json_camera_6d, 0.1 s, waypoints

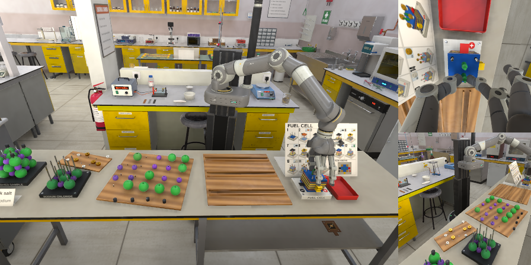R 544 175 1034, -3 91 41, 4 41 -91, 7, tips 0 -17 175, 30 94 176, 0 14 178, -30 94 176. Base. Camera 775, 3 -87 -49
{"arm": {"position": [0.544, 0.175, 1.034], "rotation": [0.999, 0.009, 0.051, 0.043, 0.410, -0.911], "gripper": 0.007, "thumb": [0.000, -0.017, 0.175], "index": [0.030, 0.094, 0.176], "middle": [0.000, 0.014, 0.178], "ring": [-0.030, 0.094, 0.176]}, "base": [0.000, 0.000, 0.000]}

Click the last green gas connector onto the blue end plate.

{"arm": {"position": [0.544, 0.182, 1.039], "rotation": [0.999, 0.010, 0.052, 0.043, 0.411, -0.911], "gripper": 0.000, "thumb": [0.000, 0.011, 0.160], "index": [0.030, 0.098, 0.175], "middle": [0.000, -0.030, 0.150], "ring": [-0.030, 0.098, 0.174]}, "base": [0.000, 0.000, 0.001]}
